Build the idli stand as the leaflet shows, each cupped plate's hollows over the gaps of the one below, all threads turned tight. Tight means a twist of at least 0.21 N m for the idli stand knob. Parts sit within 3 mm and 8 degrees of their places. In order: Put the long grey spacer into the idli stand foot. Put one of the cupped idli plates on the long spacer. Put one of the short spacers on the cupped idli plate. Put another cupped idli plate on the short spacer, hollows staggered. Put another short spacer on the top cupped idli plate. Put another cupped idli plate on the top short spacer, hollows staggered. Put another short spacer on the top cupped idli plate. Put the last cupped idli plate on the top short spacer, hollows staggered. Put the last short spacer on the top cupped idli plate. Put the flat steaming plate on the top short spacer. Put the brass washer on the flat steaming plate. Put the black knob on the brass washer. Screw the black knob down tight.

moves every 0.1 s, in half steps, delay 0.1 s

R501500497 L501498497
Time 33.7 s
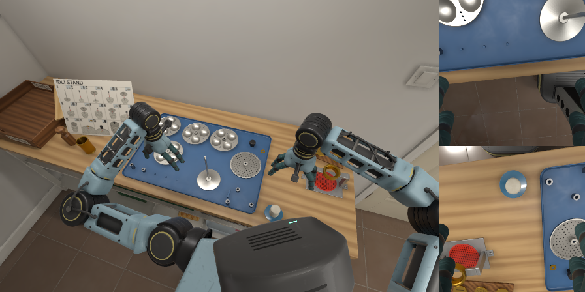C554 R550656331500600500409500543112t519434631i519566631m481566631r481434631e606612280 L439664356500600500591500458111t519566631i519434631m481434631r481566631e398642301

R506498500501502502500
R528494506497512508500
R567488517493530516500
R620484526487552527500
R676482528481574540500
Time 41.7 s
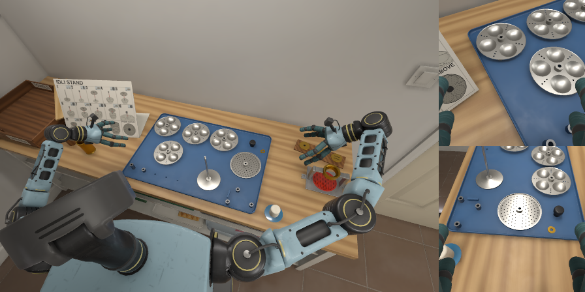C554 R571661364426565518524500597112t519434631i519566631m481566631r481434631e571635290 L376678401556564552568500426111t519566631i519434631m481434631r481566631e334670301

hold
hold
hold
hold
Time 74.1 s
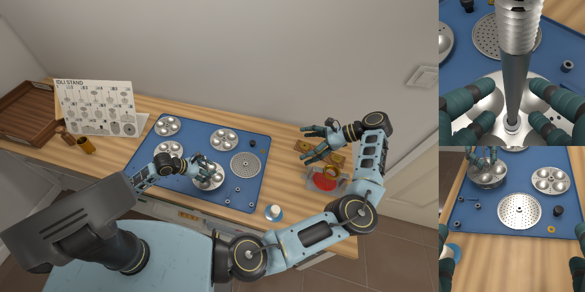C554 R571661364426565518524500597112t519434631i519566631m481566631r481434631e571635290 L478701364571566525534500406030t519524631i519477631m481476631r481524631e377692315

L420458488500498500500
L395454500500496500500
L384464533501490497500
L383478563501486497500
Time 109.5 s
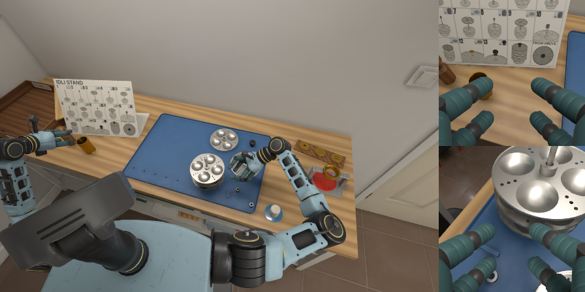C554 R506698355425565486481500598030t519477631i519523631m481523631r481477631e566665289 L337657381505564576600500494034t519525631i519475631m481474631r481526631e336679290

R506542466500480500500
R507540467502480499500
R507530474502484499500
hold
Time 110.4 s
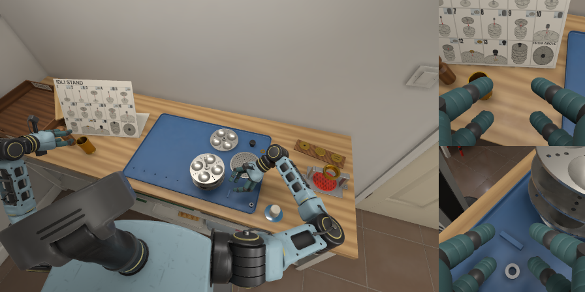C554 R507706348428565475467499594030t519477631i519523631m481523631r481477631e565667287 L337657381505564576600500494034t519525631i519475631m481474631r481526631e336679290

R499518498
R502532499
R502540499
R502540499
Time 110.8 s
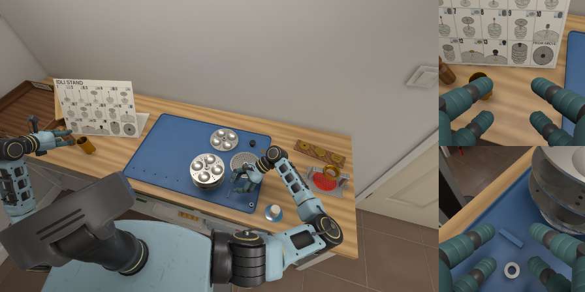C554 R507711348428565475467499594030t519477631i519523631m481523631r481477631e564669288 L337657381505565576600500494034t519525631i519475631m481474631r481526631e336679290

R499538498
R499530498
R499520498
hold
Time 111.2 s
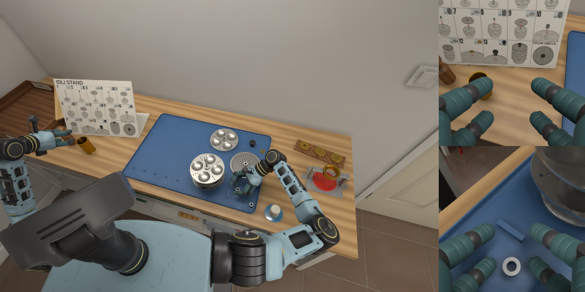C554 R507716349428565475467500594030t519477631i519523631m481523631r481477631e563670288 L337657381505565576600500494034t519525631i519475631m481474631r481526631e336679290

hold
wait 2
Rm500489500r500511500
Rm500484496r500516496
Rm500483495r500517495
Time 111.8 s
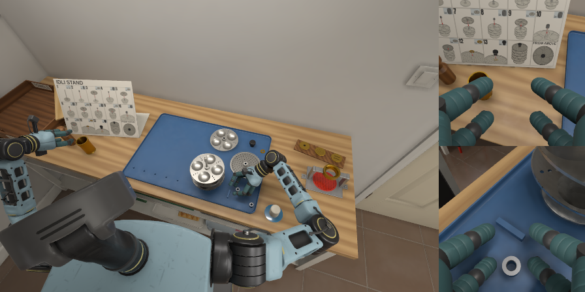C554 R507717349428565476467499594030t519477631i519523631m481522631r481478631e563671288 L337657381505564576600500494034t519525631i519475631m481474631r481526631e336679290

Rm500483494r500517494
Rm500483492r500517492
hold
hold
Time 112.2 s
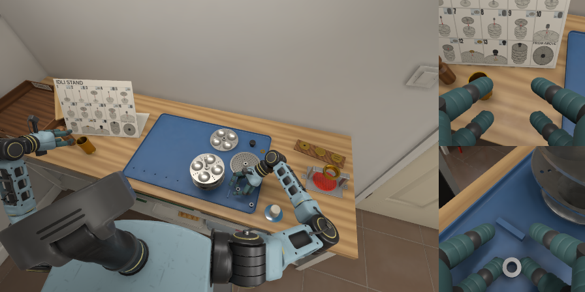C554 R507717349428565476467499594030t519477631i519523631m481514630r481486630e563671288 L337657381505564576600500494034t519525631i519475631m481474631r481526631e336679290

hold
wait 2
R501470497
R497438499
R489400504498504501500
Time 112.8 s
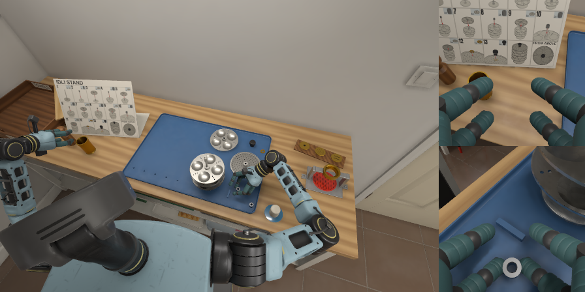C554 R507714348428565476467499594030t519477631i519523631m481514630r481486630e564669288 L337657381505565576600500494034t519525631i519475631m481474631r481526631e336679290

R478374511498508501500e512464515
R466360518498512501500
R455354522500516500500
R446354527500518500500
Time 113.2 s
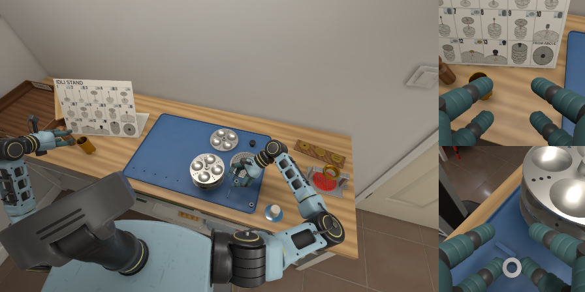C554 R504697350428566478471500596030t519477631i519523631m481514630r481486630e566665289 L337657381505564576600500494034t519525631i519475631m481474631r481526631e336679290

R439356530501520502500
R427368537499522503500
R415386542499522503500
R412424543501520502500
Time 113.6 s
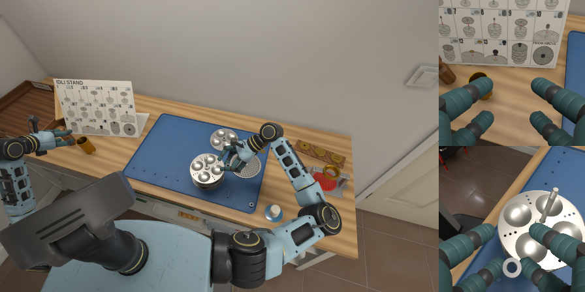C554 R494674356426566486481500598030t519477631i519523631m481514630r481486630e564662297 L337657381505564576600500494034t519525631i519475631m481474631r481526631e336679290

R419460540501516502500
R444486528501512502500
hold
hold
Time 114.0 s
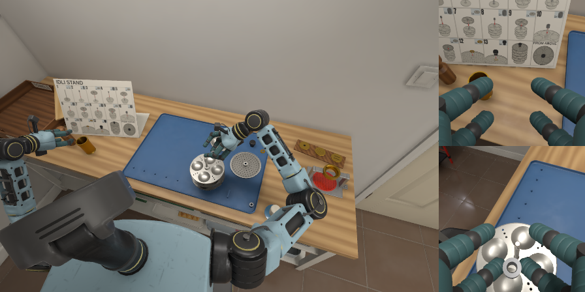C554 R480664364425566493491501600030t519477631i519523631m481514630r481487630e557661308 L337657381505565576600500494034t519525631i519475631m481474631r481526631e336679289

hold
hold
hold
hold
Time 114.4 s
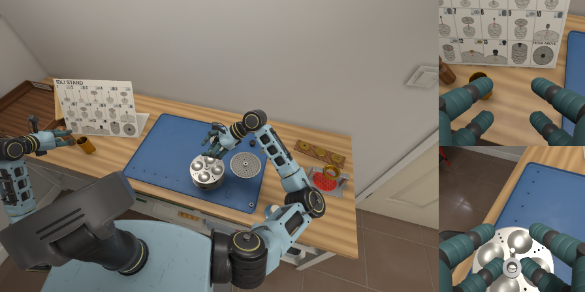C554 R480664364425565494492500600030t519477631i519523631m481514630r481487630e557661308 L337657381505565576600500494034t519525631i519475631m481474631r481526631e336679289

hold
R503500497
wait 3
R489500498
R475500497
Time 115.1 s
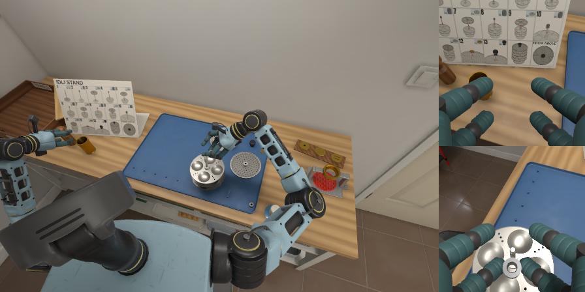C554 R480664364425565494492500600030t519477631i519523631m481514630r481487630e557662308 L337657381505564576600500494034t519525631i519475631m481474631r481526631e336679289

R466502496
R466506496
R477512496
R490518495
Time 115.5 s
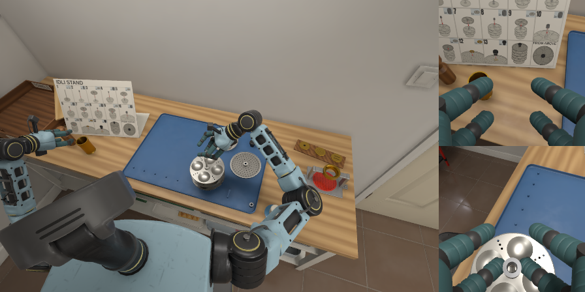C554 R475665364425566494492500600030t519477631i519523631m481514630r481487630e554663310 L337657381505565576600500494034t519525631i519475631m481474631r481526631e336679289

R497524497
R501530497
R501546497
R501564497
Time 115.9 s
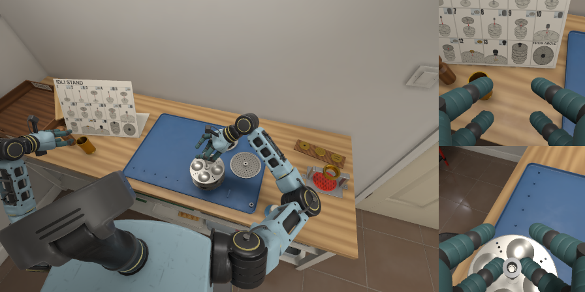C554 R474669364425565494492500600030t519477631i519523631m481514630r481487630e554664309 L337657381505564576600500494034t519525631i519475631m481474631r481526631e336679289

R501576497
R501576497e505518481
R501564497
R501548497
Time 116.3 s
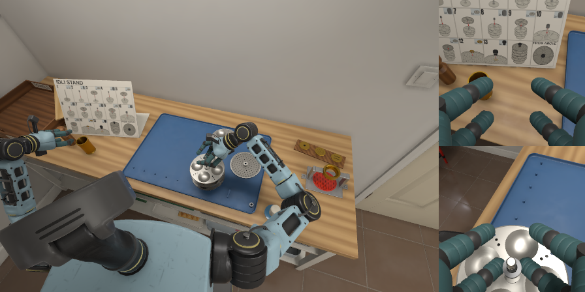C554 R474681364424565494492500600030t519477631i519523631m481514630r481486630e555668305 L337657381505565576600500494034t519525631i519475631m481474631r481526631e336679290

R501530497
hold
hold
hold
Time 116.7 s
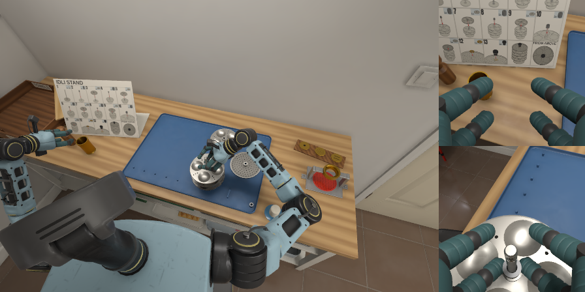C554 R474687364425565494492500600030t519477631i519523631m481514630r481486630e555669304 L337657381505564576600500494034t519525631i519475631m481474631r481526631e336679290

hold
Rm500510499r500490499
Rm500508498r500492498
Rm500508498r500492498
Rm500509500r500491500
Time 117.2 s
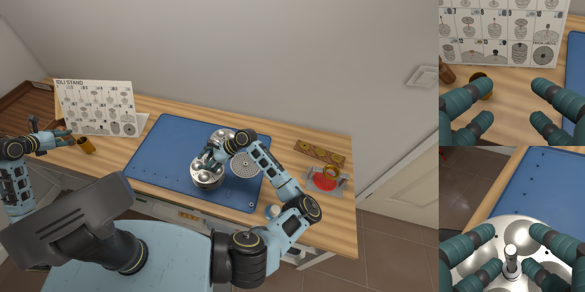C554 R474687364425565494492500600030t519477631i519523631m481520629r481481628e555669304 L337657381505565576600500494034t519525631i519475631m481474631r481526631e336679290

Rm500505502r500495502
Rm500502503r500498503
Rm500499502
hold
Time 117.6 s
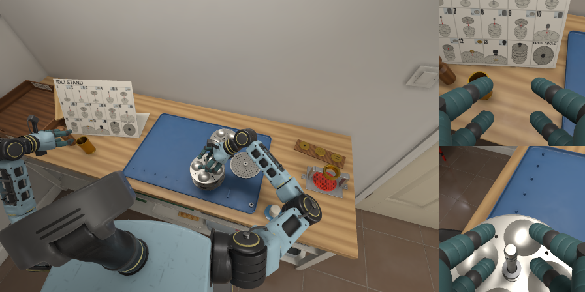C554 R474687364425565494492500600030t519477631i519523631m481525630r481475630e555669304 L337657381505564576600500494034t519525631i519475631m481474631r481526631e336679290

hold
hold
R523486499t500498500i500502500m500501500r500499500
R547474505500502500500
R573462523500512500500
